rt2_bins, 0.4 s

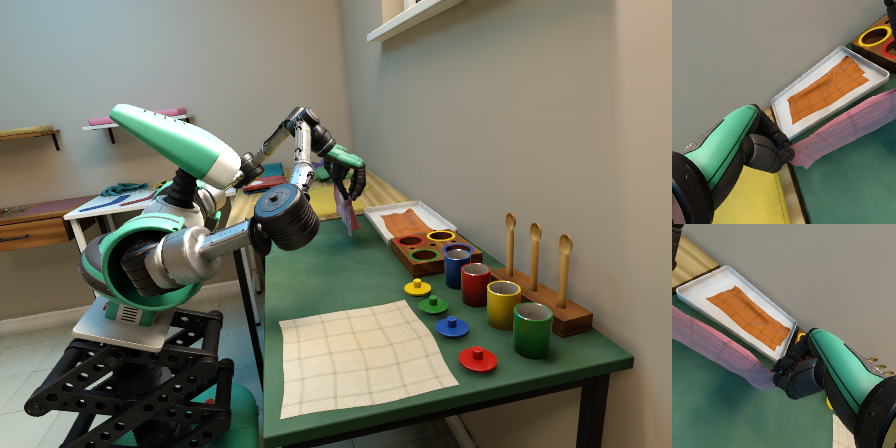R 596 -14 928, -1 1 -100, 100 -4 -1, 0, tips 15 32 124, 23 45 124, 5 45 124, -13 47 121, -28 49 109. L 607 185 929, 1 0 -100, -100 4 -1, 0, tips 16 -35 124, 17 -49 125, 4 -45 125, -12 -47 121, -27 -49 109. Base. Camera 377 -1005 1189, 16 94 -31, 97 -20 -11

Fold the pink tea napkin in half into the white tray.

0 128 131 128 128 128 128 255 128 128 128 128 128 128 128 128 128 128 128 128 128 128 128 129 131 128 128 128 128 255 128 128 128 128 128 128 128 128 128 128 128 128 128 128 128 128 128 128
